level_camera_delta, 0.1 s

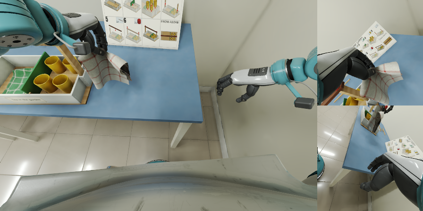R 255 376 243, 0 100 0, -86 0 51, 51, tips 15 14 125, 21 79 126, 4 79 125. L -172 253 325, 4 97 23, -15 23 -96, 0, tips 16 -42 122, 21 -56 124, 5 -56 124. Base. Camera 489, 0 88 47, 100 0 0

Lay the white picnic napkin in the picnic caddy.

R500500500500500500499t500500500i500500500m500500500 L500500500t501492497i500507497m500502499 B500500500
